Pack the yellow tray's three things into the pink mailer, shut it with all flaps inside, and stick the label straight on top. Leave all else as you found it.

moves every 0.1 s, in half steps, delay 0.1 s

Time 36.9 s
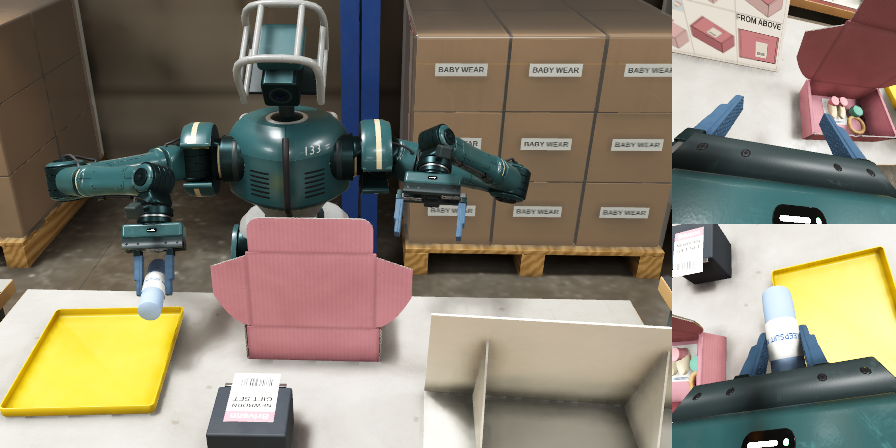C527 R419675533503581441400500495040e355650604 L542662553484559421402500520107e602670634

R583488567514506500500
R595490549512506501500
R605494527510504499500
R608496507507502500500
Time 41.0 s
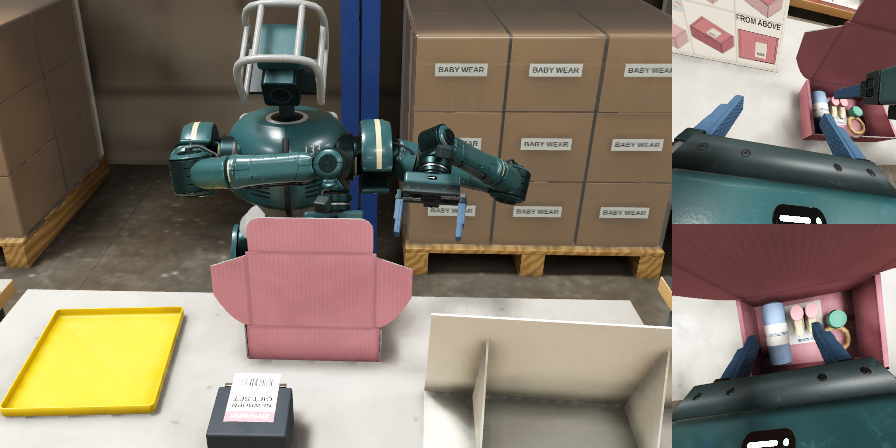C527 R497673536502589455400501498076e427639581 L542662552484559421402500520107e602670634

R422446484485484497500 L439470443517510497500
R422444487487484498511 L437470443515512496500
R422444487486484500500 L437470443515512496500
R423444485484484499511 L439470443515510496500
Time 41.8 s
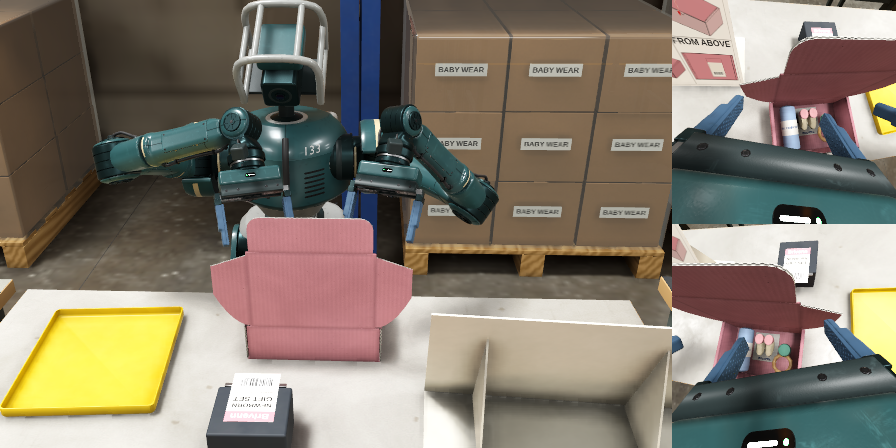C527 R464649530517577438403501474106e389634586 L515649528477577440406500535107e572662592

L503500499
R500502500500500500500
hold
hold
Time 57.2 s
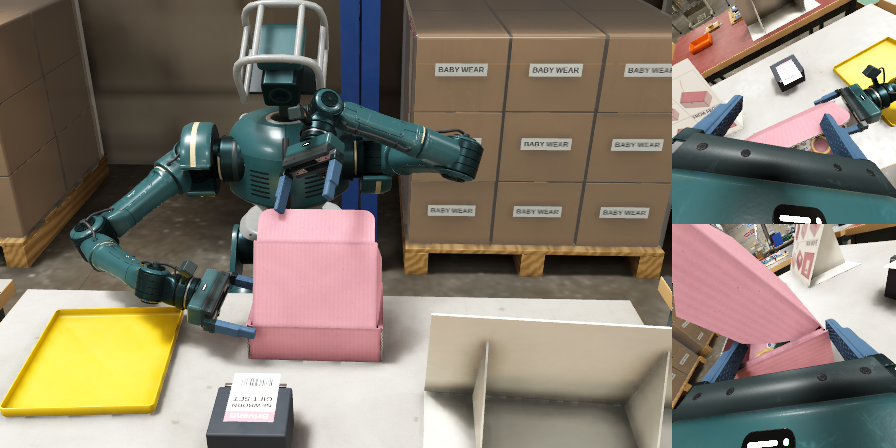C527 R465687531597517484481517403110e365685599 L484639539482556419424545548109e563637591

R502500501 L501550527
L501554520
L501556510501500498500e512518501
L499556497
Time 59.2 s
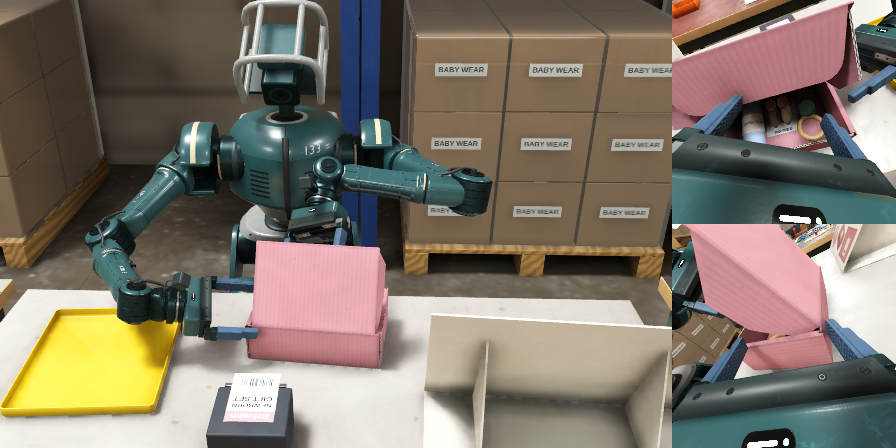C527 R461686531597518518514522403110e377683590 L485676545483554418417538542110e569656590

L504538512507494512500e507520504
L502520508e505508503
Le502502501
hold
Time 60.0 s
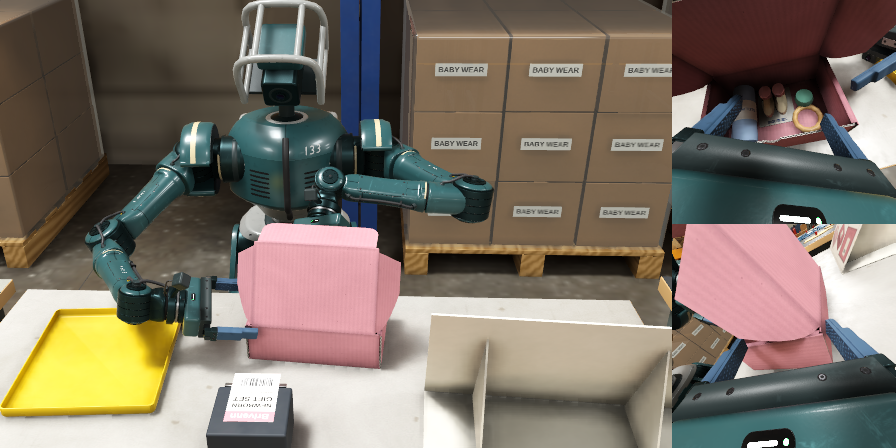C527 R461686531597518518513522403110e377683590 L486682548481556420415531542109e570660591

R448488499494514513500 L587468503507518507500
R466490501496516514473 L584478496507518507476
R474490502497516515500 L584484493507518507500
R475488505496516517477 L584484493507518507481
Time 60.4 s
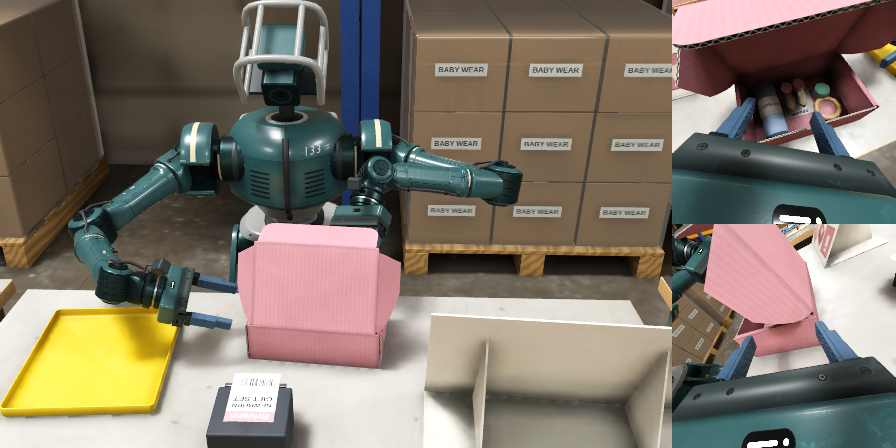C527 R450684531596529505500520402079e366678595 L505676547468559426419524554073e590660609

R475488505494516516500e478484512 L587484493507518507500e544494592
R478486504496516514481e471478522 L587484493507518507483
R479488506496516514500e468468522 L582486492507518507500
R482484505494516516481 L578486492507518507483
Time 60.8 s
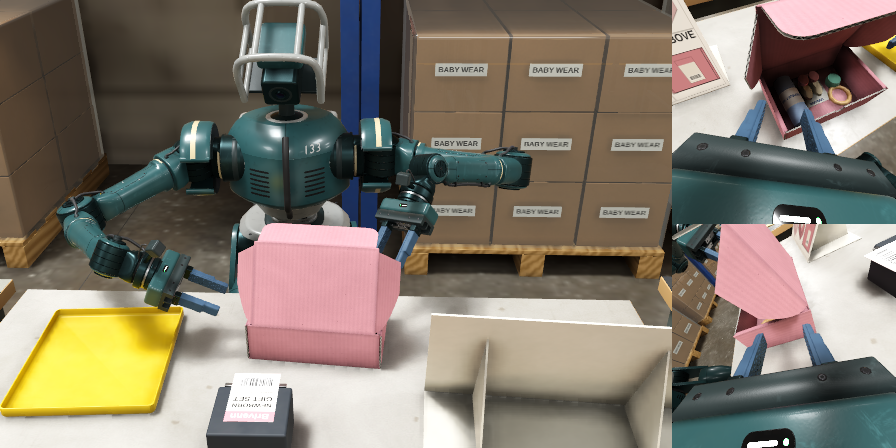C527 R445681533591541491484515402047e358671602 L526672545454561436427515567046e602660632

R485482504494516516500 L564484483507518507500
R490478508494516516481 L547486473507520507482
R501470510496516517500 L525490462508520506500
R511458512496518517484 L508492452508518506484
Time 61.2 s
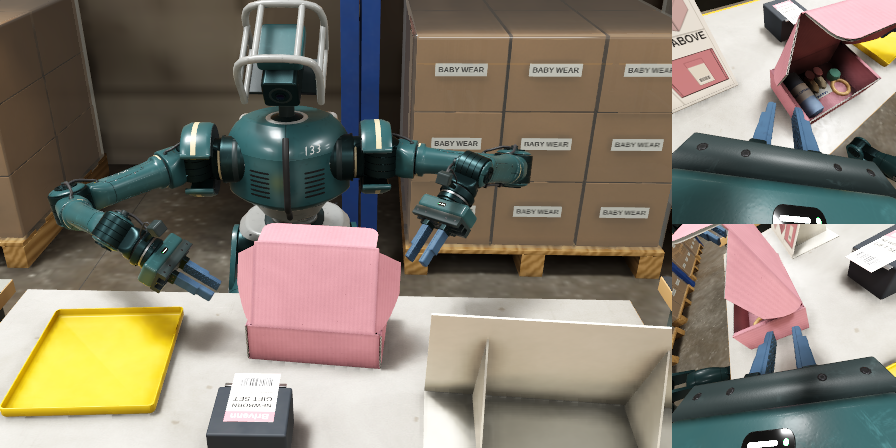C527 R443676534583551479470509405019e354664605 L537669539442562447437507577019e601660631

R519454515495518518500e497476501 L490492443506518506500e473496432
R524456514493518517490e505454496 L478492440506516506490e469496427
R537468510497514512500 L467494456504512505500e470496444
R544478506497508508500 L459498478503506502500
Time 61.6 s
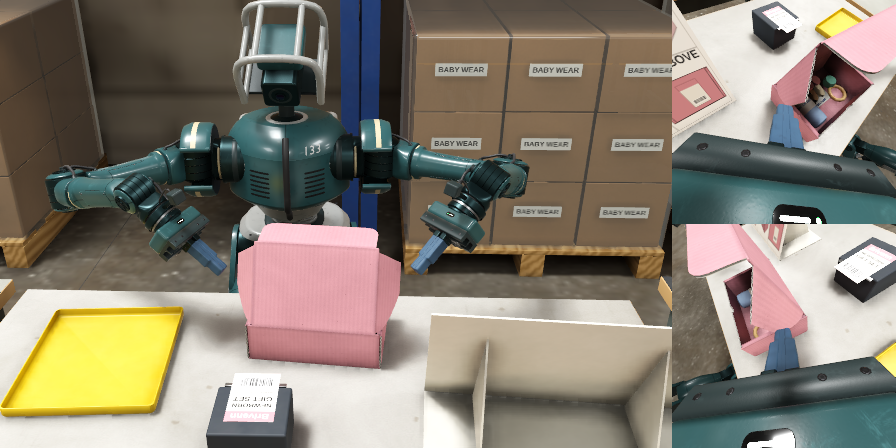C527 R448667537573559467458501409000e354658605 L533667528434562457446501584000e596660619

R551494503499504504500 L453502495502502501500
R552500501 L450504507
R545504501 L456506512
R536508504 L465508513
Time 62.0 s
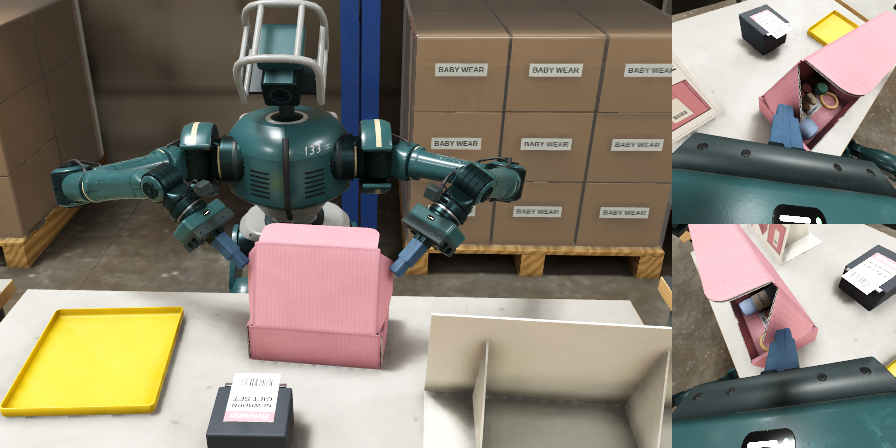C527 R458666537571562465456500410000e359653600 L523668528433561459448500585000e593660614

R523518513 L481518521
R511526524 L497528527
R504532527 L502534526
R505534525 L502534523
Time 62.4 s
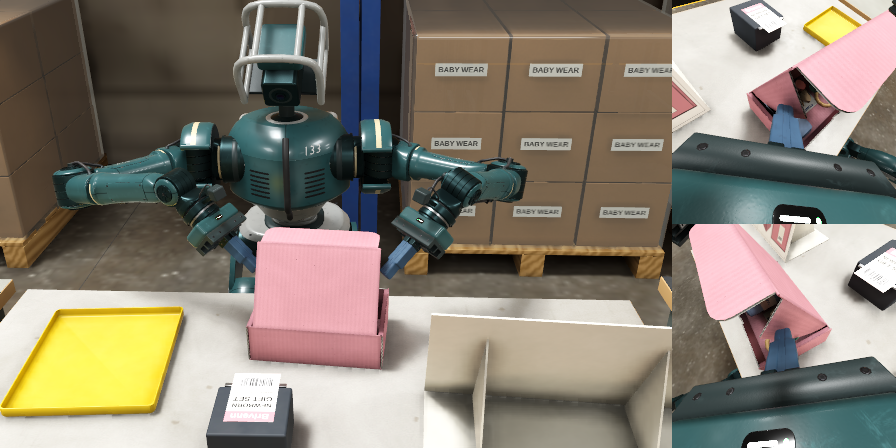C527 R462671541571561465455500410000e360654599 L520673534433561459448500585000e595661617

R504536522 L503536521
R504538519e490510508 L502538518
R503540517e494508506 L501540517
R503538514500498500500e494508506 L501538513
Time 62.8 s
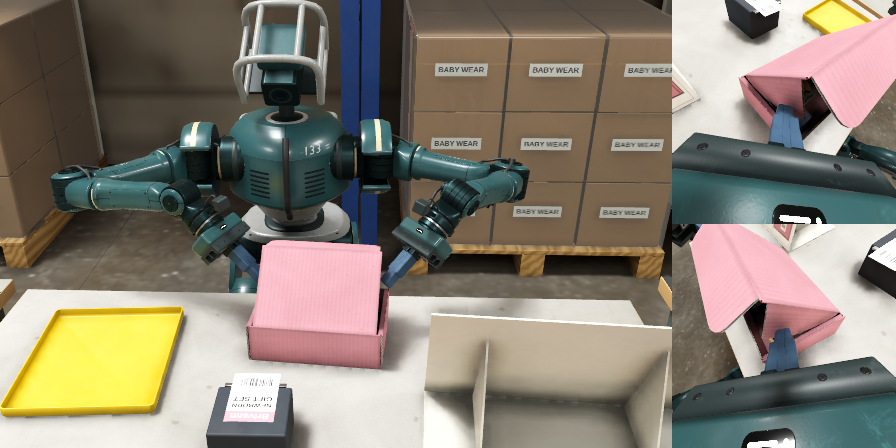C527 R463679546571561464455500411000e358656600 L521681538433561459448500585000e598664622

R502522508e495506504 L500524507
R501508503e500504500
hold
hold
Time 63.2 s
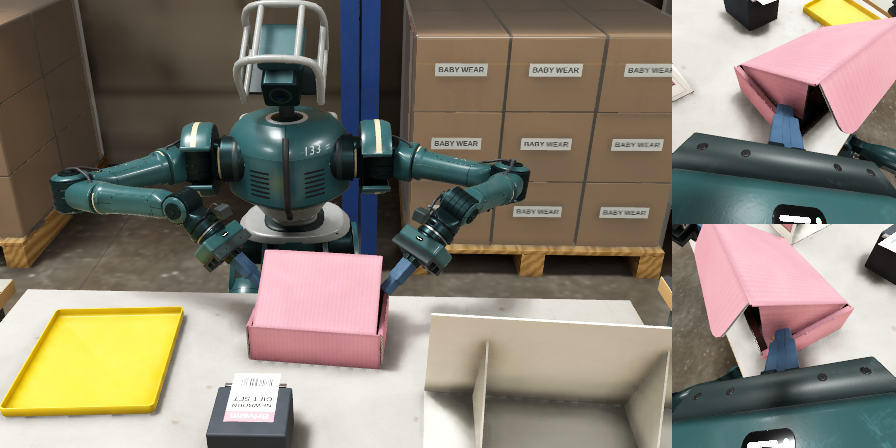C527 R463682547571561465456499410000e358657601 L521684539433561459448500585000e598665624

hold
R501484496503500499500 L499484494
R501468488 L498468489499502497500
R498462484 L496462485
R494470484499500502510 L500468486500500500510
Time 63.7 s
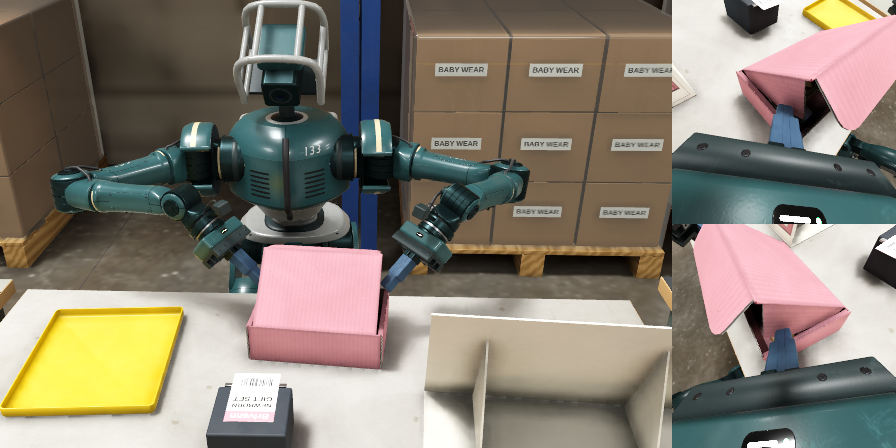C527 R463679546571561466456501410000e358656600 L521681538433562459448500586000e598664622

R472482491 L525480488
R452496499501500498522 L550484493500500500523
R458506498501500491500 L550460507496494495500
R475512491500498486519 L538430518494488491521
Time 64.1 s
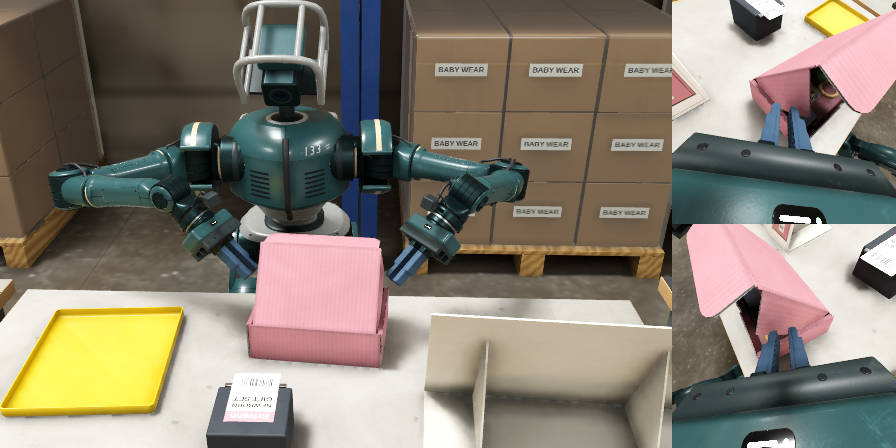C527 R457675544571561466456501410018e356656603 L526675535433562459448500586017e597663621

R488514485499498483500 L523416527493484488500
R492514480501498481520 L507416526493484488520e504466512
R494514479501498481500 L482430519492484487500
R493516481501498481520 L458446513492484487520
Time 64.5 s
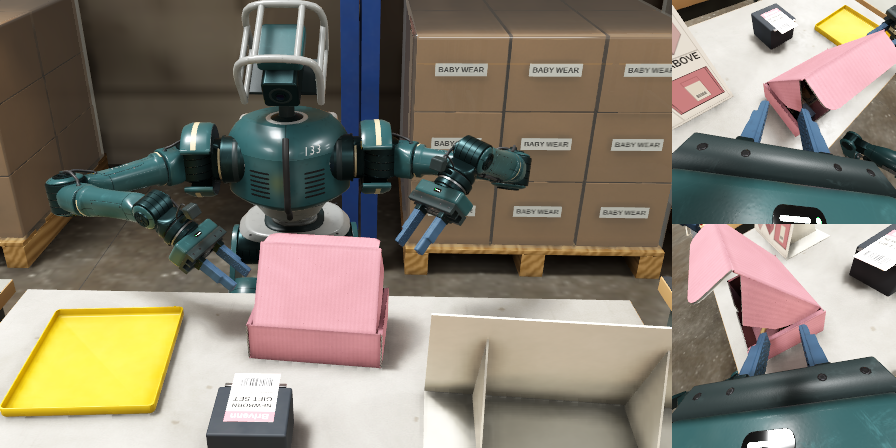C527 R454677541579552467458506409046e353662606 L532659540442564449440509579046e599657625

R495516482502496479500 L438464507493484488500
R495514482500496478520 L427474502493484488520
R498512484499498480500 L415482498493484488500
R497512486501498481520 L405486499493484488520
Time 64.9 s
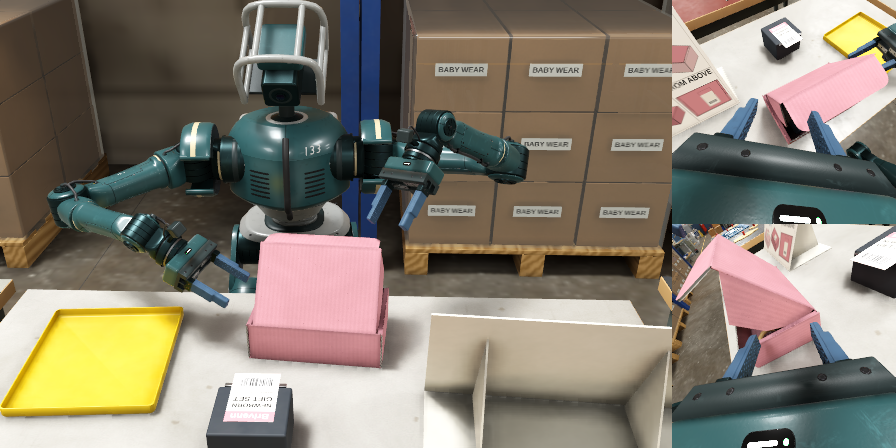C527 R453681537587539470462513408075e352669608 L520650542456566439432520571075e594650617

R497516483501498481500 L400488498492484487500
R496522481501498481521 L397486496492484487521e423444432
R497522479501498481500 L397488496493484488500
R499520483501496481500 L406488497493484488500
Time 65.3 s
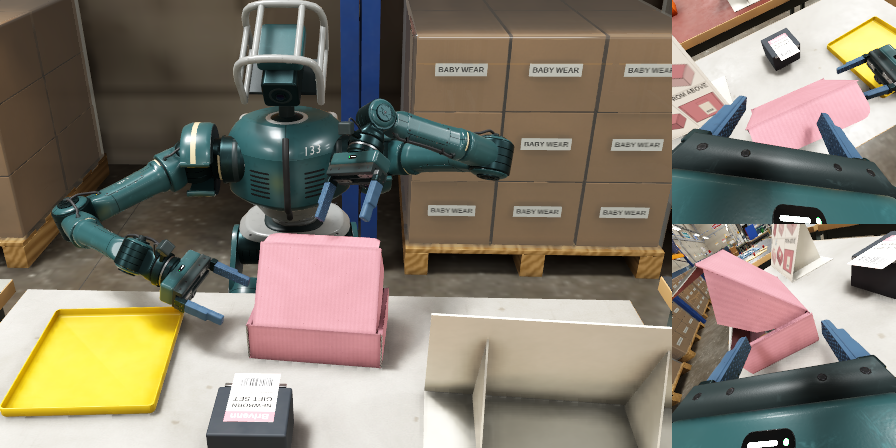C527 R452685533593524471466519408108e355680608 L495646542472565430426532559108e575637599

R501512491501498488500 L443494498
L481498499
L502500501500500500500
hold
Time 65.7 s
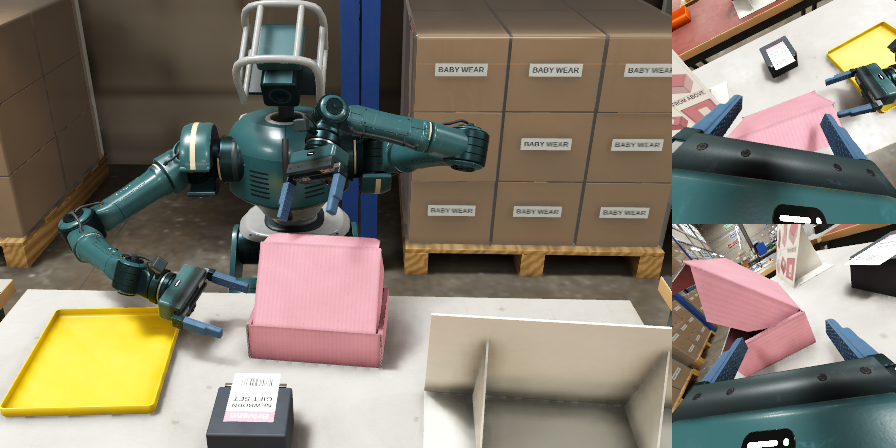C527 R452686531595518473469521407110e356684608 L485645542479564426424536554110e567633595

hold
hold
hold
hold
R507500500500486500500 L500508500
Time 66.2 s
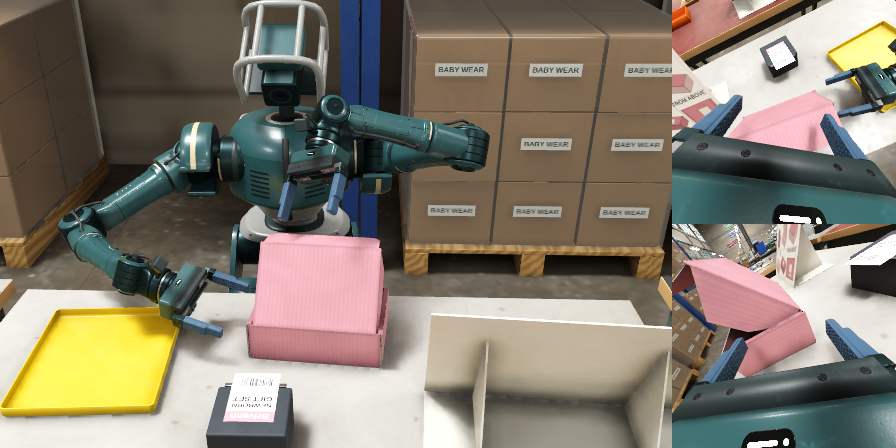C527 R452687531594518472469521407110e356684608 L485645542479564426424536554110e567633595

R516498498501474498500 L502516501
R519498496503470499500 L502520501
R518498498503470499500 L502518501499500502500
R522498500500468500500 L501522503
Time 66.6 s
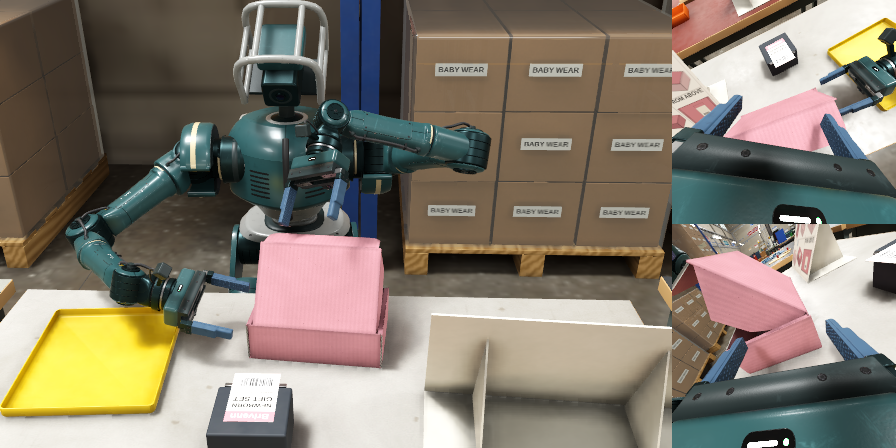C527 R455686531598517493490523403110e364685600 L485649542479564426424536554110e568635595

R528500502500470500500 L502528504
R528498504500476500500 L502534504
R523500506500484500500 L501540503
R512500503500492500500 L502548504502500501500
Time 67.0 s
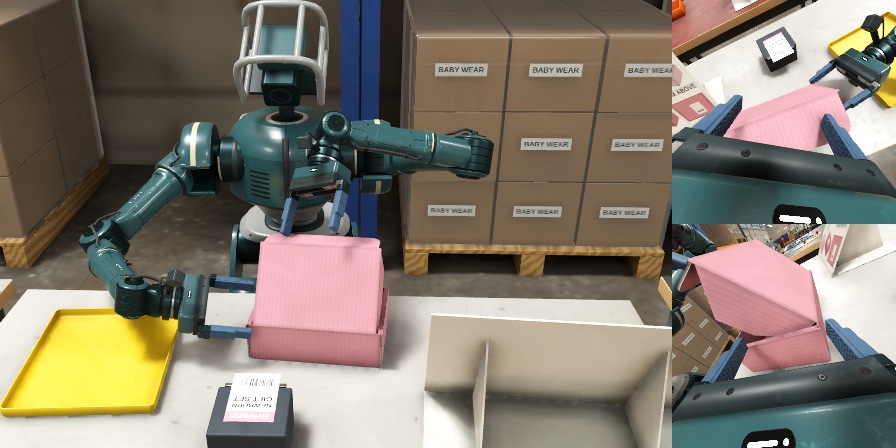C527 R461686532598517512508522403110e374685592 L486656543478564426424536554110e570638595

L501554506502498501500
L502554501501496503500
L501550498
L501532496502498501500e501508498
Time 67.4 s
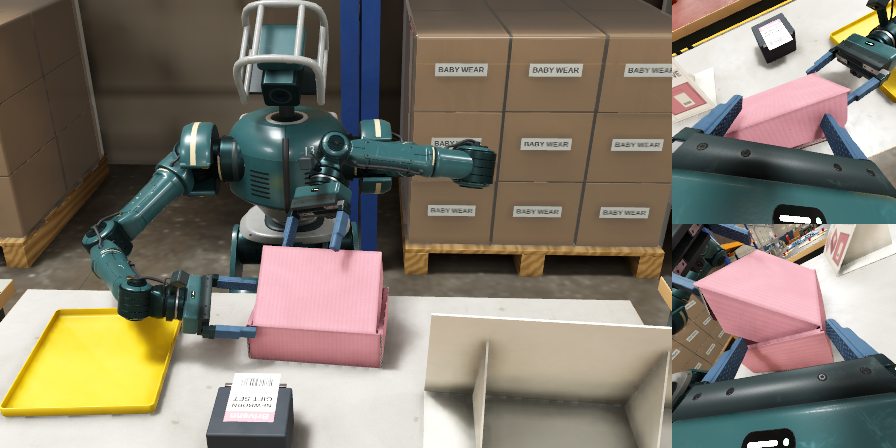C527 R461686532598517513509522403110e374685592 L486665544478564426422534553110e571643594

L502516494
hold
hold
hold
L504520501500490507500
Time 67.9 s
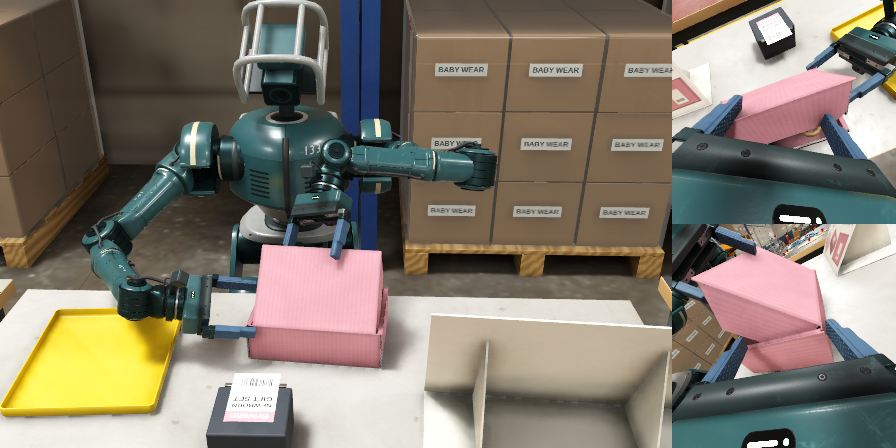C527 R461686532598517513509522403110e374685592 L486668543478564427422533553110e572644594

L507538504501484513500
L507548504502488508500
L505550503
L505548503
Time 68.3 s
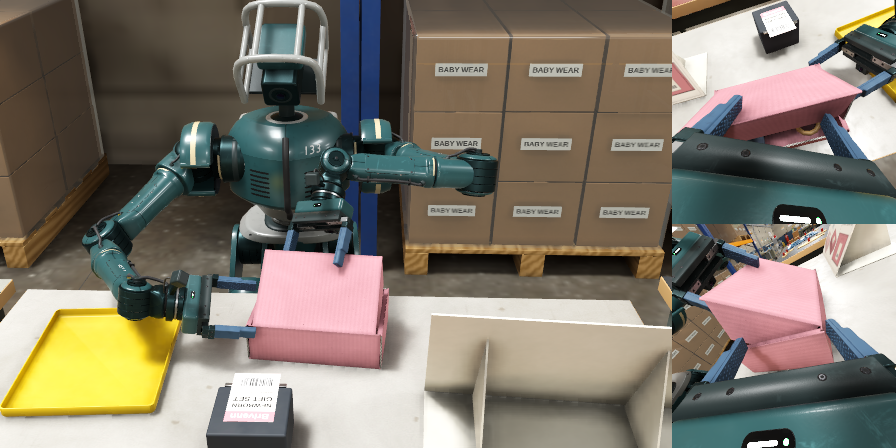C527 R461686532598517512508522403110e374685592 L487674545478563426417528548110e573648594

L503540502
L500528500502498501500
L501512496
hold
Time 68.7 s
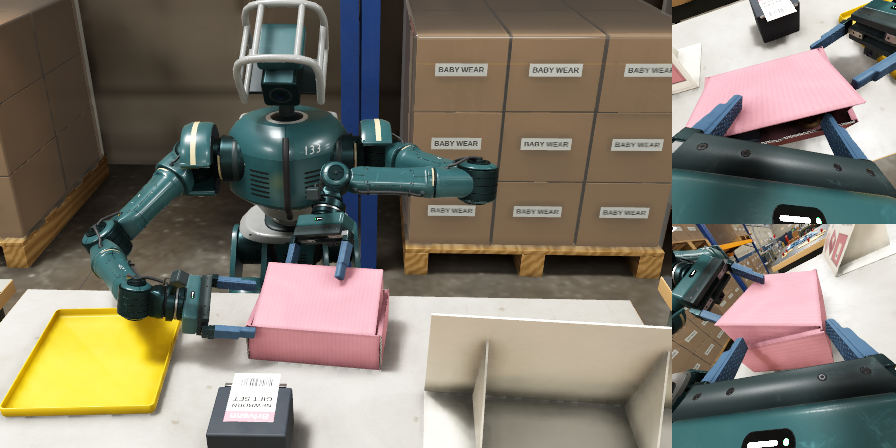C527 R461686531598517512508522403110e374685592 L487682547479564426417529548110e573651594

hold
hold
R483494501500514500500 L502498511495510504500
R465488498499528502500 L503498528488522504500
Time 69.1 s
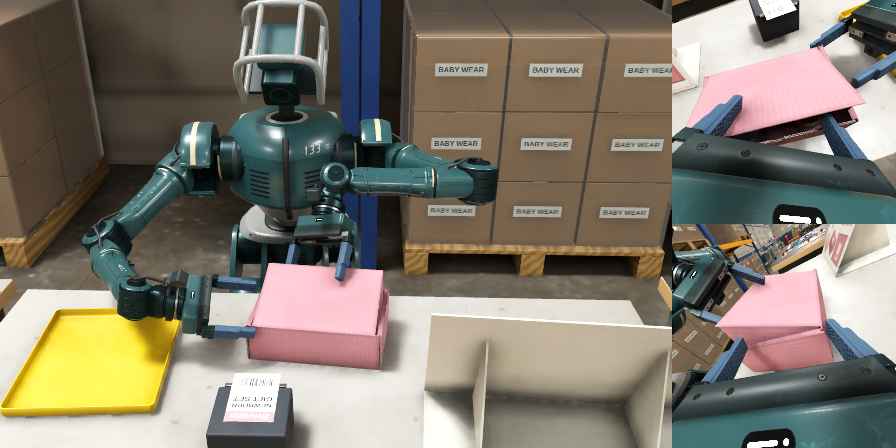C527 R460686531598517508504522403110e372685594 L487682548476562426419529551110e575652595

R461478501499532504500 L504504534487520506500
R470474502502530508500 L503514528491514503500
R481470504504528512500 L502530518496508502500e516512516
R488464507507528514500e460444521 L501538510e506516506
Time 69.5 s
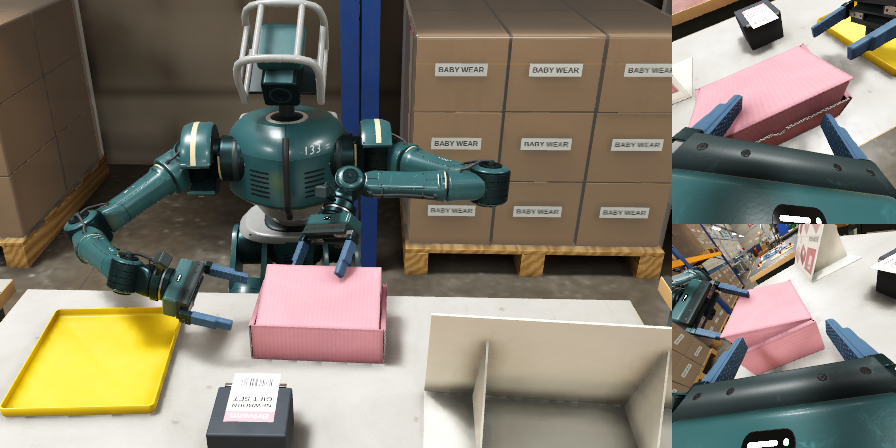C527 R454681532597522488483522404110e362682601 L488683553466556424425532557110e581655600

R492460509509528516500 L501534506
R492462509507524514500 L499530504
R494476506505514511500 L501528503
R497492501502506504500 L500526500
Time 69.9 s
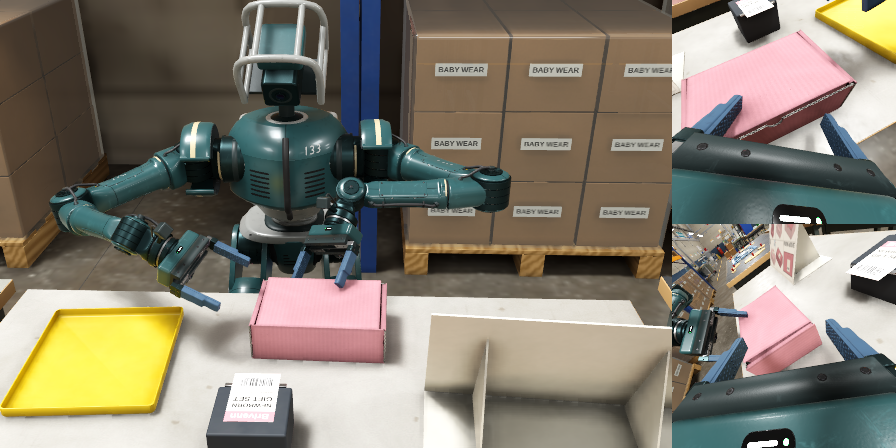C527 R452673534590534471462524411110e354670605 L488690555465555424425532558110e582659600

L500516500
hold
L500508500
hold
hold
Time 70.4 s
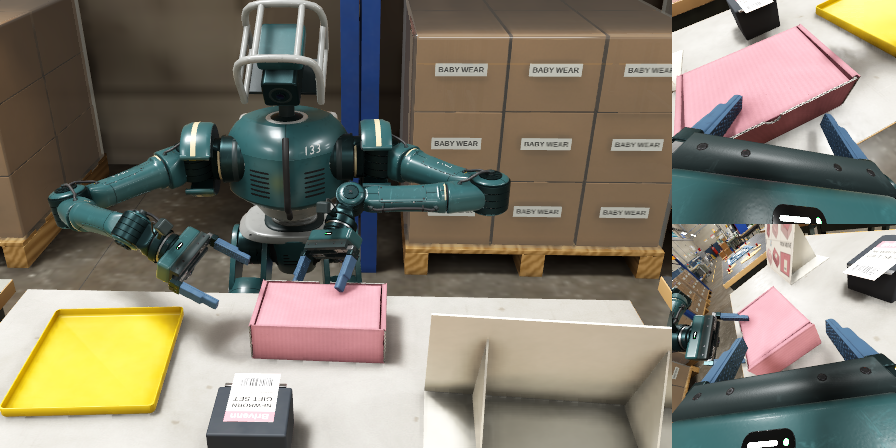C527 R452673534589535470461525411110e354668606 L488692555466555424425533557110e582661600

R503500488509508489493 L505464511
R504498476518516481486 L513426521506500502490
R503496473521518476500 L521418512506504502500e527450532
R504496472521520476493 L527438496509510501476e530460542
